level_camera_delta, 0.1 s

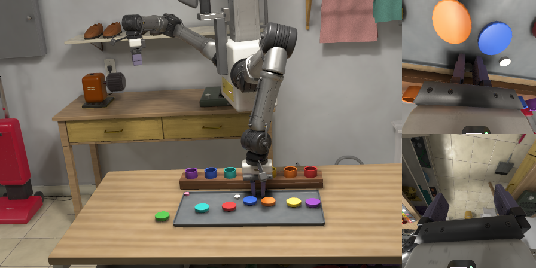R -332 432 2343, 0 100 0, -18 0 98, 94. L 128 739 1518, 0 100 0, -99 0 11, 19. Base. Camera 763, -3 33 94, 100 8 0

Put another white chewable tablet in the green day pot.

R500500500 L499479505500500500495 B500500500
